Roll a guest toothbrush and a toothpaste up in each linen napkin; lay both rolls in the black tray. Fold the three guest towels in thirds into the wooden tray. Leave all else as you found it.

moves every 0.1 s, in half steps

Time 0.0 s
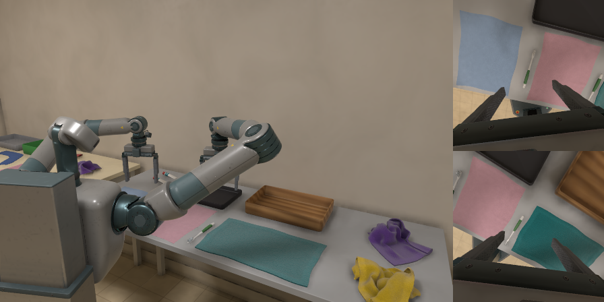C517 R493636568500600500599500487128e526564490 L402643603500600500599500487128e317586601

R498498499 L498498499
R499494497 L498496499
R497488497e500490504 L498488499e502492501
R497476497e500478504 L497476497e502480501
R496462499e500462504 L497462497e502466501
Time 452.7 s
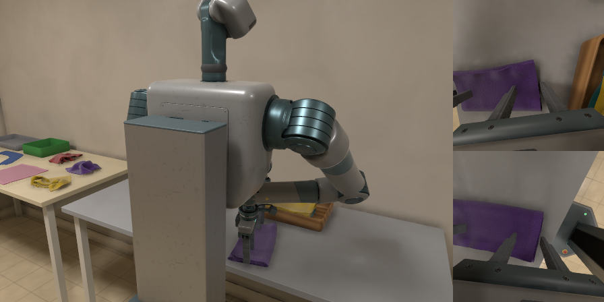C517 R521680513504599514473515405064e602604500 L536680566496599484527517595064e463576588

R498526499 L501524498
L499514497
L499506497
hold
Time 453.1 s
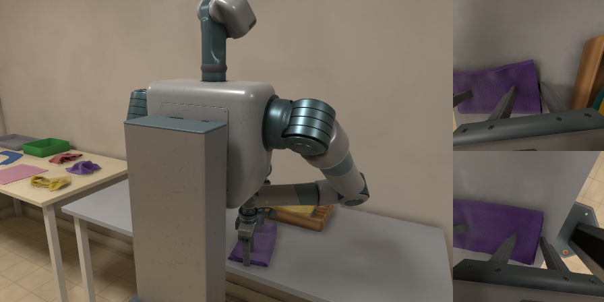C517 R521682513504599514473515405064e602605499 L536682566496599484527516595064e464578587

hold
R501502503503500499500 L498500495
R502502505503500499495 L497500492500500500495
R502502507504500500500 L497500490497500501500
R503502508505500498492 L497498490495500502489
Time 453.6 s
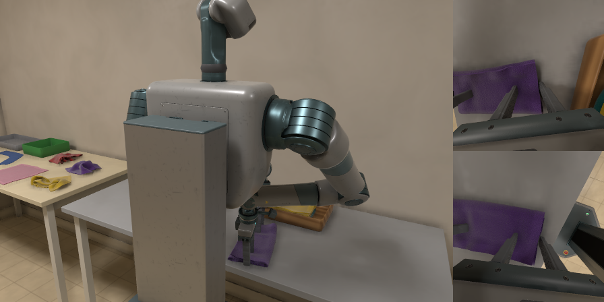C517 R522682514504599515473516405051e602605499 L536682565495599484527517595053e463578587

R503502510507500498500 L497498490495500502500
R502500507507500498496 L497498490493500502493
R503502510510500497500e500496504 L497500490493500502500
R503500510510500497493 L497498492493500502495
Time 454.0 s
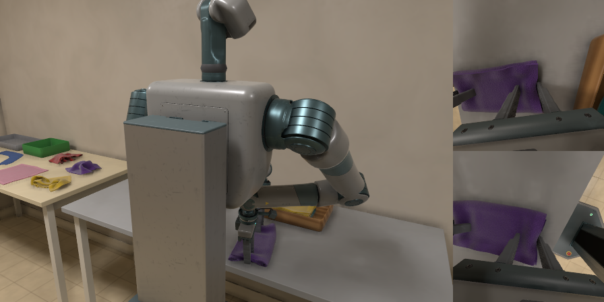C517 R522682515505598519473520406040e602605499 L536682564494598480527521594041e464579587

R504502512510502497500 L497498490493500502500
R503500510510502497496 L497498490491500501495
R503502510512502496500 L497500490490500503500
R502502507512500496494 L497500490488500504494
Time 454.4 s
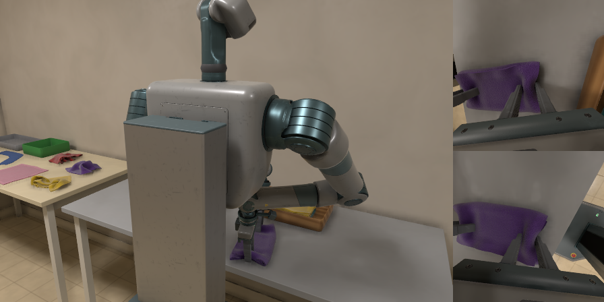C517 R522682517507597524473525407031e601605499 L536682563493597475527526593030e464580587

R503502510514500497500 L497500490488502504500
R503500508514500497494 L497498490488502504495
R503500510 L496498490
R503500508 L497498490495500502500
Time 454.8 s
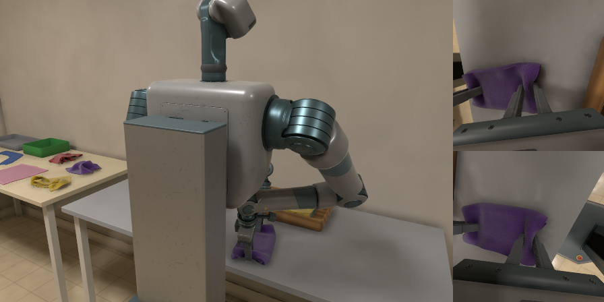C517 R523682518508595530474531409025e600607499 L535682562491595469527532591026e464581586

R503500510 L497498492
hold
hold
R501500503503500499494 L499498497500500500494
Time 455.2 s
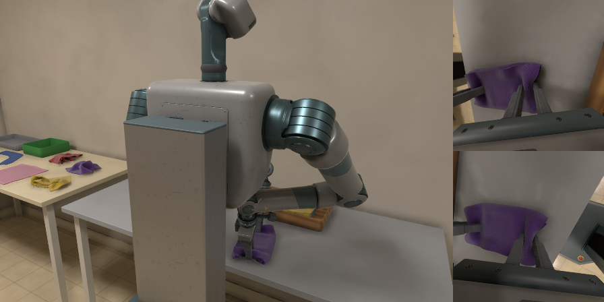C517 R523682518508595530474531409025e601606499 L535682561491594468527533591025e464581586

hold
hold
R500500500
hold
R500500500500500500493 L499500497500500500493
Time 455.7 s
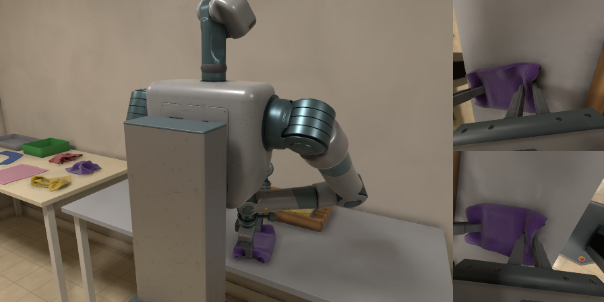C517 R523682519509595531474532409021e600607499 L535682561491594468527533590021e464581586

hold
hold
hold
R500500500500500500493 L498500499501500498492
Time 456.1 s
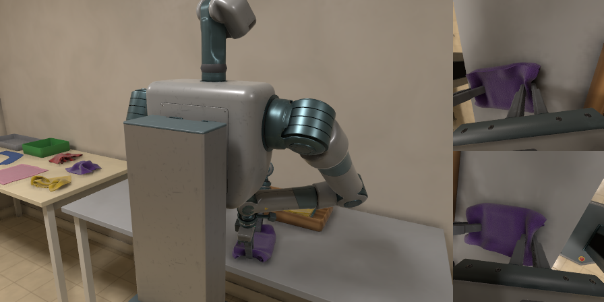C517 R523682519509595531474532409015e600606499 L535681561491594468527533590014e464581586

hold
L498502499502500501496
L500502500502500501500
R500502500500500500493 L500502500502500501493
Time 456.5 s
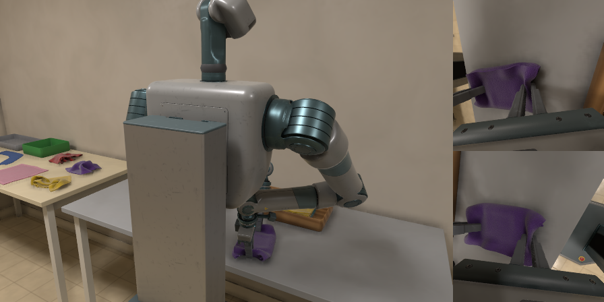C517 R523682519509595531474532409013e600606499 L535681561491594468527533591014e464581586

hold
hold
hold
R501502498
L498504499500500500500
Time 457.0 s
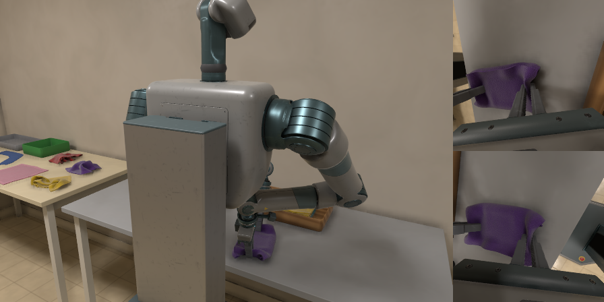C517 R523682519509595531474532409013e600606499 L535681561491594468527533591012e464581586

L498504499500500500494
L498504499500500500494
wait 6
R501486498496500500500 L498488499505500498500
R499468497491500501500 L498470499510500497500e495470513
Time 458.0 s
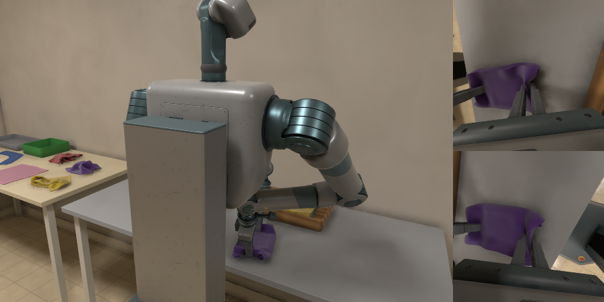C517 R523681519509595530474531409013e600606499 L535680561491595469527532591012e464581586

R499446497488500504500 L500448500512500496500
R499430497485498505494 L500428500515498495500
R503420499485496505494 L500418504515496495500
R507416505485494505494 L501416509515494495500
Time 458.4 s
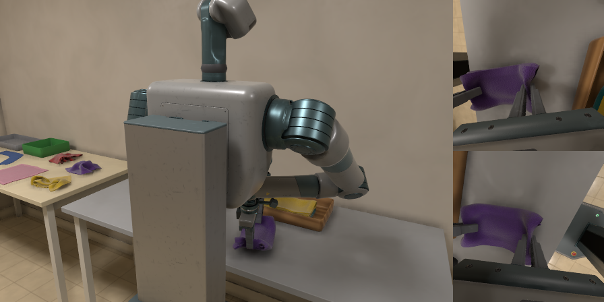C517 R523670519506597523474524406012e603601502 L535670561494597477526524593012e462573590

R515416512483490504500 L501416520514490497500
R522416520484484502500 L502418527514484497500
R530424527486480503500 L502424533513480499500
R534434528488478502500 L501436535512478498500
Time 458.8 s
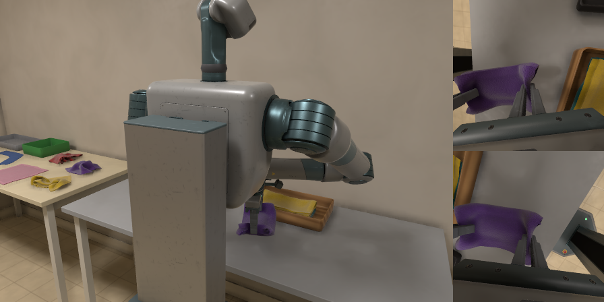C517 R527658523503599516481516403011e608590507 L535657566497599484519517597012e459564593

R537450532491476501500 L501448535509478499500
R540462535494474500500e545428501 L502460538506476500500
R544470541496472500500 L502470539504472500500
R551474546497470501500 L504474545504468500500
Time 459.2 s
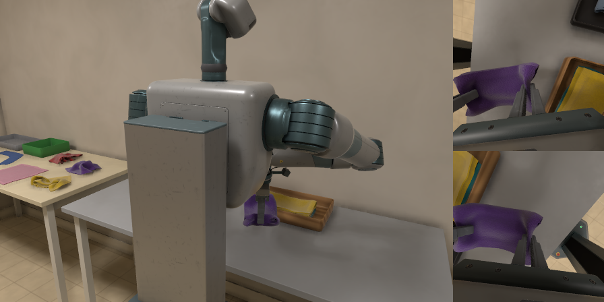C517 R534652529501599512495512401011e615578507 L536651572499599486506514599011e456559594

R556476550497466501500 L505476547504466500500
R559478551498464499500 L506478550503464499500
R562480555500462500500 L506480550502462501500
R563482557500462500500 L505482552500462500500
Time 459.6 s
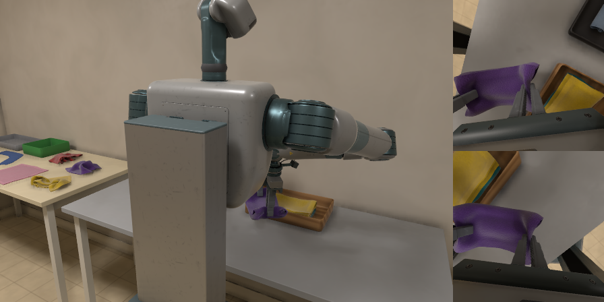C517 R543648538498599511514511402011e622569504 L537648581502599488487512598011e454557595

R564486560502462501500 L507486552500462500500
R564488562502462501500 L507488552501462498500
R561490563503464499500 L511490549501462498500
R559492562501466498500 L511492547500464500500
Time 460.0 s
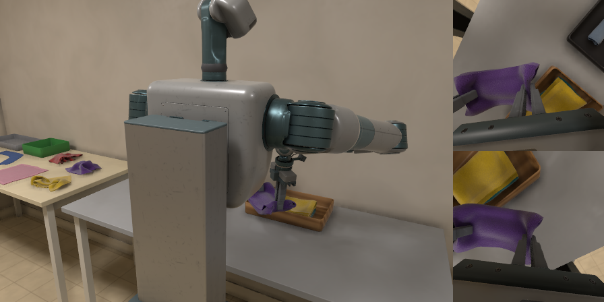C517 R553647548496599511533512406011e628562500 L538646589505599488467513594011e453556595

R555494563501466498500 L515496545502466501500
R553496562500468500500 L515498543502468501500
R552498564500468500500 L515498543502468501500e522498498
R552498564500468500500 L515498543503468499500
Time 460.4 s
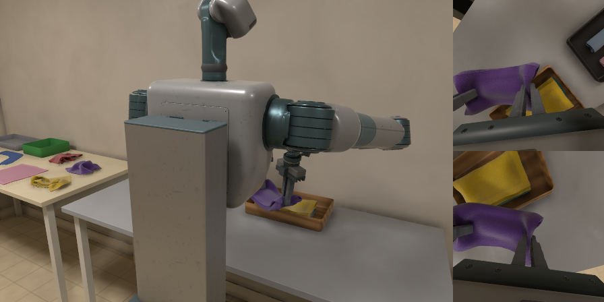C517 R562647558494599509549511414011e629559499 L541646596506599489451512586011e454556595

R553498566503468499500e496482509 L517498543501470498500
R553498566503470499500 L516498541501470498500
R553500568503470499500 L518498542500470500500
R551500567500470500500 L519500540500470500500
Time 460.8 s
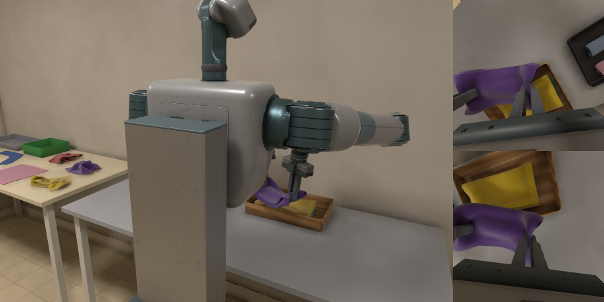C517 R571647569493599509562511423011e629556501 L544646603508599490438513577011e457556594

R551500567500470500500 L519500540500470500500
R551500567500472500500 L518500542503472499500
R549500567503474499500 L518500542503472499500
R546500568503474499500 L518502542503474499500
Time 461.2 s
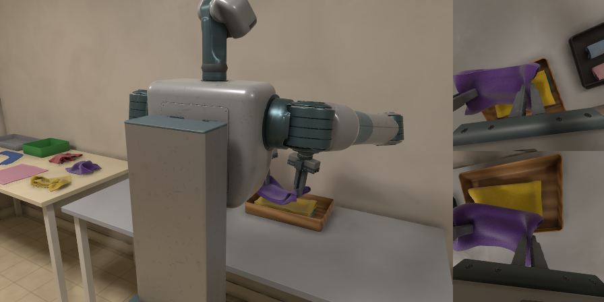C517 R579647581491599507573512433011e626556504 L547647610509599492427512567011e460557594

R544500567503476499500 L518502542500476500500
R543504566501476498500 L518504542500476500500
R543514571501476498500 L521512545502476501500
R542526573499478497500 L522524547502478501500
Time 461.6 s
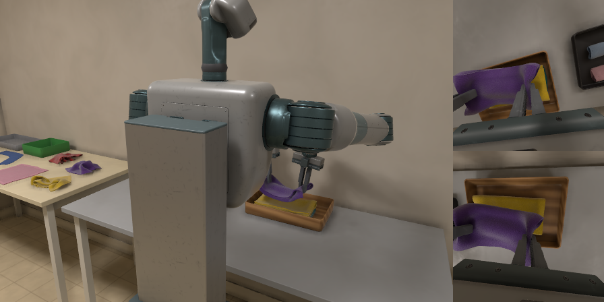C517 R586649592490599506581512443011e621558509 L550648618510599493419512557011e465558592

R538540567499480497500 L520538547504480501500
R532550556500484496500 L517550539503484503500
R521554534 L510556523
R510554517 L504554510
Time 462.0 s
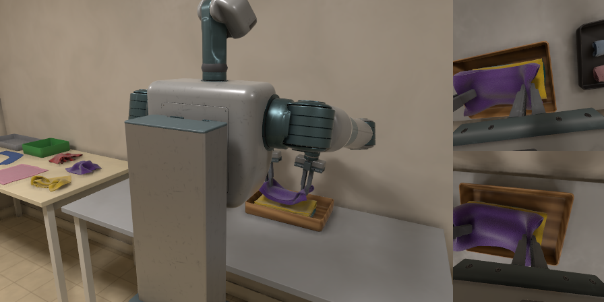C517 R591657601491599504585510449011e611563517 L553656624509599494415511551011e474563589

R503552503 L499552502
R501552498 L499550497
R499542497 L499542497
R499532497 L496532499
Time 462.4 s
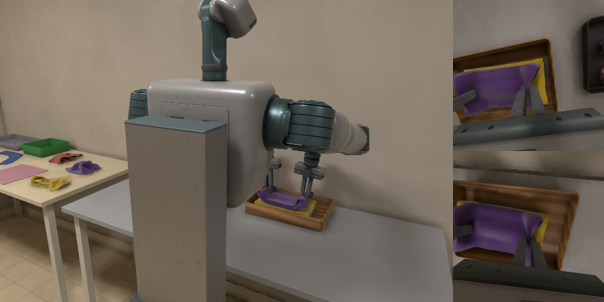C517 R591665602491600505586510449011e607569518 L553664624509599495415510551011e477568586

R499518497 L498518499
hold
hold
R500498496 L497498497
R500498496500498500500 L497498497500498500500
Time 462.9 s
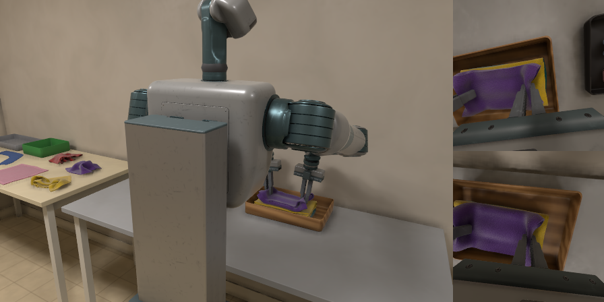C517 R591667602492600505586510449011e606570518 L553666624509599495415510551011e478570586

hold
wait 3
R498496495 L497496497
hold
R500494496
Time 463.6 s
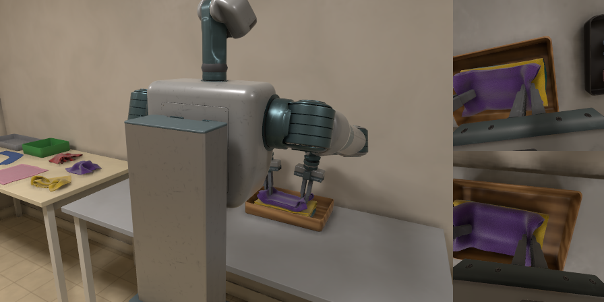C517 R591667602491600505586510450011e606570518 L553666624509599495414511551011e477570586

hold
hold
hold
R507498492501500498518 L488496502502500501518
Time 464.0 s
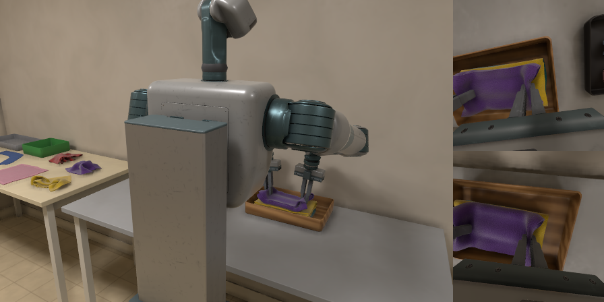C517 R591666602491600505586510450011e606570518 L553666624509599495414511551011e477570586

R516496487499500497540 L480496507501500503540
R523496481498500495535 L471494512503500503540
R524492482496500494500 L471492512502500505513
R519482486 L477482510504500506500
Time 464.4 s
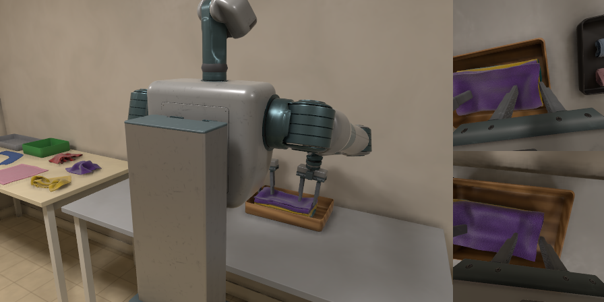C517 R595666599494600503586507449058e608569517 L549666626507600496414508551058e475569587

R513468490498500495500 L485468505
R505448493 L493448502502500505500
R502432494498498495500 L496432499
R502422494 L496422499503500503500
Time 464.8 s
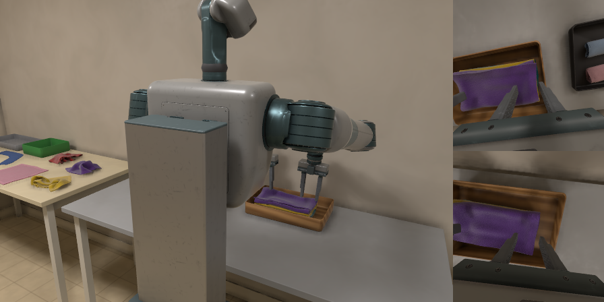C517 R596658599496600503586505450058e611565516 L548658627505600497414505551058e474565589

R500420494497500497505 L493420497503500503506
R501426486497506497500 L483426493
R504432474497512497511 L471430486501502503506
R508436454497520497500 L451436478500506504500
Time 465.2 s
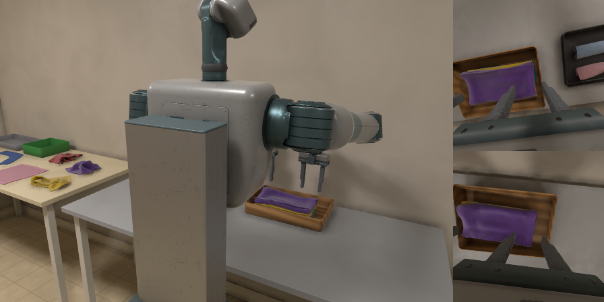C517 R597647596498600501584502446069e615557515 L545646626503600499414503552069e469557592

R511438435497528497505 L433436469502510505505
R513440419496536499500 L415440460500512504500
R513444408498542499506e564456441 L406444454501514503506e398454520
R510452405498542499500 L403452453501514503500
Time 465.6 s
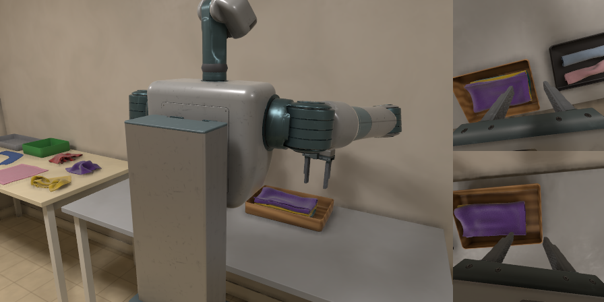C517 R599638584500600501572500431080e625550507 L533637620501600500418501557080e454550596

R509460407498542499503 L403462451499514502503
R507470412498540499500 L410470451499512502500
R505476416497538501503 L412478450497512501503
R503480417497538501500 L414480451497512501500
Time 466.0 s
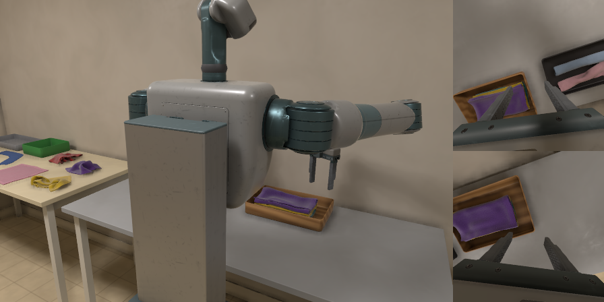C517 R600633570501600500555500417086e634545496 L518632613501600500422500563086e438545597

R502482415497540501504 L411484448497514501504
R500484412499540502500 L410484445499514502500
R500486412500540500503 L410486445499514502503
R499486416500538500500 L415486447500512500500
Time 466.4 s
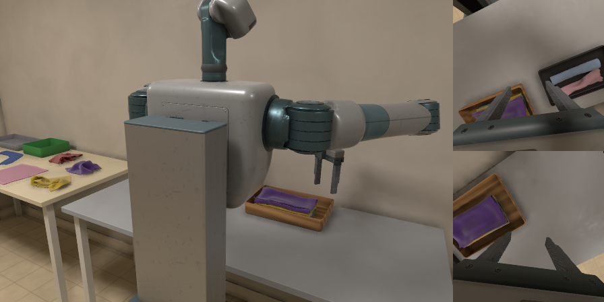C517 R601630557500600500535500406093e641543486 L504630605500600500427500569093e423543595

R499488422498536499503 L420488451500512500503
R499490431497532501500 L430490455500510500500e435488485
R499492442499528502504 L438492461497510501504
R499494454499522502500 L452492468
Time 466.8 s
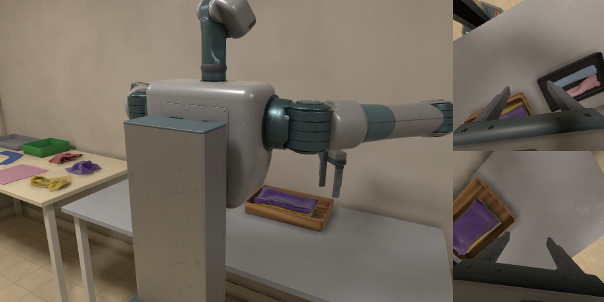C517 R601629546500600500518500402100e645542477 L493629598501600500432500573100e411541593

R498496467500516500500 L466494476497506501500
R497496480 L480496486
hold
hold
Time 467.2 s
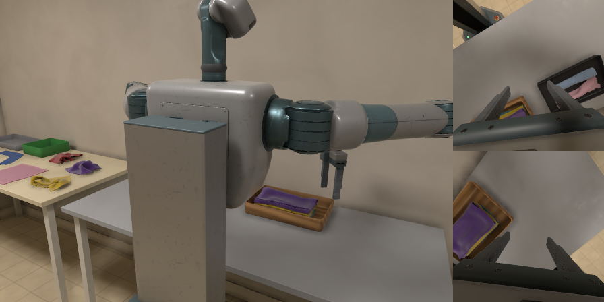C517 R600629543500600500513500401100e646542474 L490628596500600500433501574100e407541591

hold
hold
hold
hold
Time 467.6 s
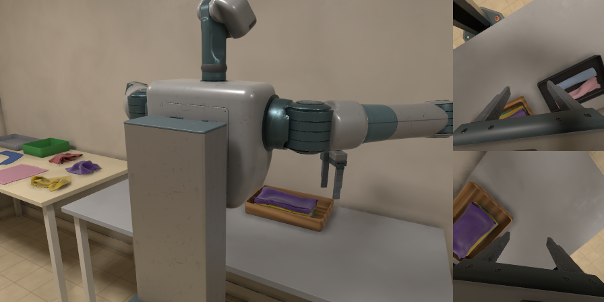C517 R600629543500600500513500401100e646542474 L490628596500600499433501574100e406541591

hold
hold
hold
hold
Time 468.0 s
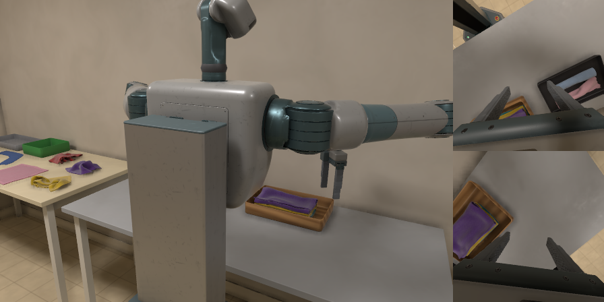C517 R600629543500600500513500401100e646542474 L490628596500600499433501574100e407541591

done
